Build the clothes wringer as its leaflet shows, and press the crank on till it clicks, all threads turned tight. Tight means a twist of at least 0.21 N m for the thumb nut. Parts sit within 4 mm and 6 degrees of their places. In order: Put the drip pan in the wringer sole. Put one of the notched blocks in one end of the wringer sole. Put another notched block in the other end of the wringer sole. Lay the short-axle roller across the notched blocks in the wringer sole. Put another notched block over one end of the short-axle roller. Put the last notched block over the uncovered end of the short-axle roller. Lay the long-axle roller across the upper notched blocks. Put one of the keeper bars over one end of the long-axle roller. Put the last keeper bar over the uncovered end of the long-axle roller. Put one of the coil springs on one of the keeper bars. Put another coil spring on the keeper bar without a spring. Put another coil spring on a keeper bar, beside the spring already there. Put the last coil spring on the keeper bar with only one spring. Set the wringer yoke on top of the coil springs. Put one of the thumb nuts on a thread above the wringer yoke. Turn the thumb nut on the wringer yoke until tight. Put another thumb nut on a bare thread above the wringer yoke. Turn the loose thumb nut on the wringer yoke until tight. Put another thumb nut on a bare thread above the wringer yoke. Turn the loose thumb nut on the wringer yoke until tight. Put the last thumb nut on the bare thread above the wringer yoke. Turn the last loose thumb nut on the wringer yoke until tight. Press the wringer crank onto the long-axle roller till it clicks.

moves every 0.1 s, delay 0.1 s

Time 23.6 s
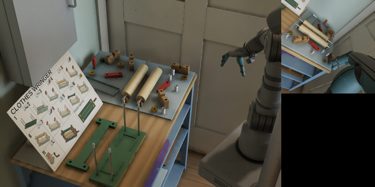C540 R591748585500600500427500569081t513490603i518589604m503590605e601665502

hold
R500502501
R500509501e500509500
R500518501e500518500
R500528500e500526501
R499533500e501529502
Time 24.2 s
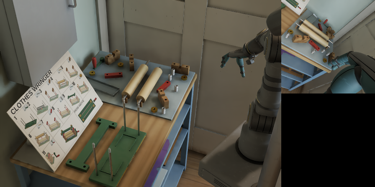C540 R591750585500600500427500569081t513490603i518589604m503590605e601666502

R499534500e501529502
R499533501e501529502
R500530501e500529500
R500527501e499529499
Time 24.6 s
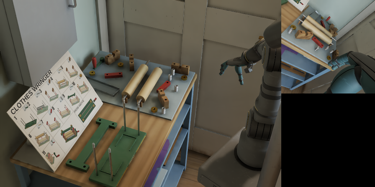C540 R591761585500600500427500569081t513490603i518589604m503590605e601675502

R500520500e499528496
R500512500
hold
hold
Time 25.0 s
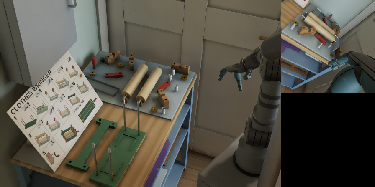C540 R591768585500600500427500569081t513490603i518589604m503590605e601684502

hold
hold
B502497502
B506491507
B513481513
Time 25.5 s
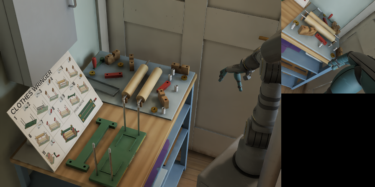C540 R591768585500600500427500569081t513490603i518589604m503590605e601684502

B519472519
B526464525
B531457530
B535451535
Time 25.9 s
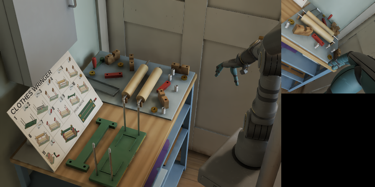C540 R588768596500600500424500565081t513490603i518589604m503590605e602684513

B539447539
B542443541
B543441542
B543440542
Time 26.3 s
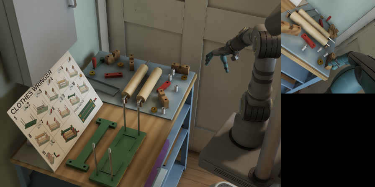C540 R580768619500600500418500557081t513490603i518589604m503590605e602684538

B542442542
B541444540
B538448538
R499500500 B534453534
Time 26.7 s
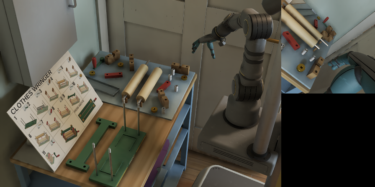C540 R568768643500600500412500547081t513490603i518589604m503590605e600684565

B529460529
B523467523
B517476517
B511485511
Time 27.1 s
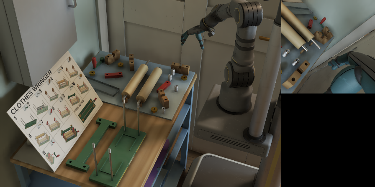C540 R558768660500600500408500539081t513490603i518589604m503590605e596684584

hold
hold
hold
hold
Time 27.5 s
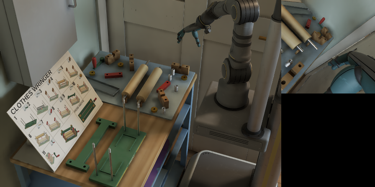C540 R555768663500600500407500537081t513490603i518589604m503590605e594684589

hold
R494497500501498500500t500503501i500497501m500497500
R486495498501496501500t500505501i500495501m500495500
R472494496503492502500m500495500
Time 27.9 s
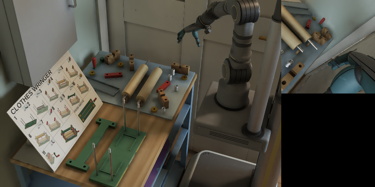C540 R555768663500600500407500537081t513491604i518587605m503588605e594684589

R458496494505487504500t500505500i500495500m500495500
R441501491509482505500t500504500i500496500m500495500
R429507487511477507500t500513501i500492501
R421513484513475508500t500502500i500499500
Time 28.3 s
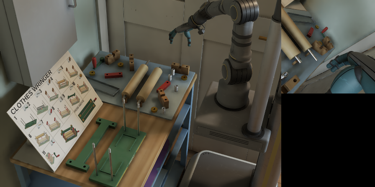C540 R542767661496600506403495524071t513497604i518581605m503582605e594685590

R418517482514473509500
R416519480515472508500
R416520478515471507500
R417521476514471505500
